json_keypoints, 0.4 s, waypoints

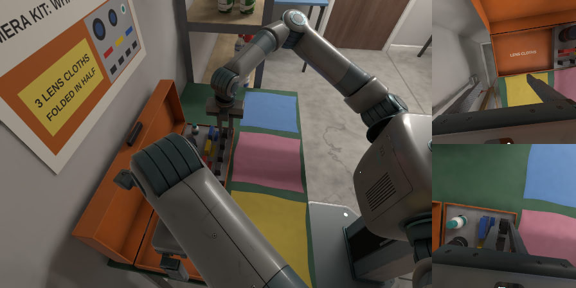R 611 -190 851, 0 -14 -99, -100 0 0, 26. L 622 283 1019, 0 0 -100, 0 -100 0, 128. Base. Camera 535 423 1503, 12 -64 -76, -99 -16 -2
{"right": {"points": [611.1, -172.9, 969.6, 634.3, -189.8, 850.8, 587.8, -189.8, 850.8]}, "left": {"points": [622.0, 283.0, 1138.9, 621.8, 209.0, 1018.9, 621.8, 357.0, 1019.0]}, "base": [0.0, 0.0, 0.000]}

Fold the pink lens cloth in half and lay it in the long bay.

{"right": {"points": [611.3, -173.3, 973.6, 634.3, -190.3, 854.8, 587.8, -190.2, 854.9]}, "left": {"points": [616.8, 278.0, 1136.9, 618.4, 224.0, 1016.9, 614.6, 331.9, 1016.9]}, "base": [-0.1, -0.1, 0.000]}
